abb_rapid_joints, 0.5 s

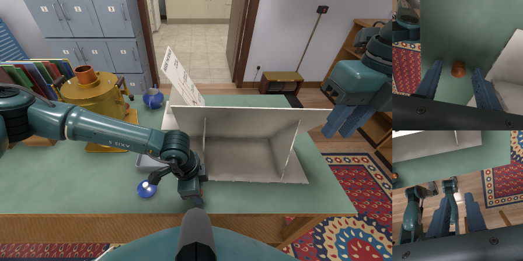R joints 106 65 -80 123 -70 106 -119, 342 -259 291, 0 0 -100, 1 -100 0, 22. L joints 85 21 -112 109 -104 55 1, 359 -8 19, 1 -25 -97, 100 0 1, 45. Torso joints 388. Base. Head 0 45. Camera 111 0 518, 71 0 -70, 0 -100 0
T_ROB_R: MoveAbsJ [106.5,65.1,-80.2,123.5,-69.9,106.4,-118.6], vmax, fine, tool0;
T_ROB_R: g_MoveTo 21.9;
T_ROB_L: MoveAbsJ [84.9,21.3,-111.7,109.3,-103.6,54.9,1.2], vmax, fine, tool0;
T_ROB_L: g_MoveTo 45.1;
Set_torso [387.7];
Set_base [0.0,0.0,0.0];
Set_head [0.0,44.7];

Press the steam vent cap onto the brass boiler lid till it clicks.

T_ROB_L: MoveAbsJ [84.9,21.4,-111.6,109.1,-103.3,54.9,1.0], vmax, fine, tool0;
T_ROB_L: g_MoveTo 0.6;
Set_base [-0.1,-0.1,0.0];
Set_head [0.2,44.7];
